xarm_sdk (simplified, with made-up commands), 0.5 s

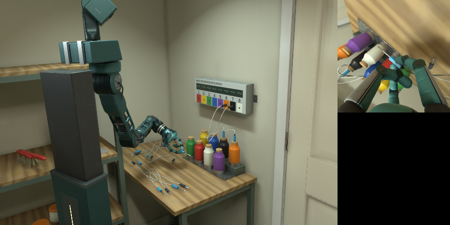R 545 -45 124, 40 -43 -81, 36 88 -29, 19, tips 0 29 106, 11 6 151, -11 6 151. Base. Camera -727 -948 755, 77 59 -25, 60 -80 -5
arm.set_servo_cartesian([544.8, -44.8, 124.0, -160.0, 30.5, 168.1])
arm.set_gripper_position(110)
arm.move_thumb(0.0, 29.2, 106.0)
arm.move_index(10.5, 6.1, 151.1)
arm.move_middle(-10.6, 6.1, 151.2)
base.move(0.0, 0.0, 0.0)

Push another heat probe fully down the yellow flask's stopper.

arm.set_servo_cartesian([609.6, -27.2, 176.4, -201.2, 36.3, 125.9])
arm.set_gripper_position(104)
arm.move_thumb(0.0, 29.2, 106.9)
arm.move_index(-10.3, -6.2, 137.3)
arm.move_middle(9.9, -6.0, 137.3)
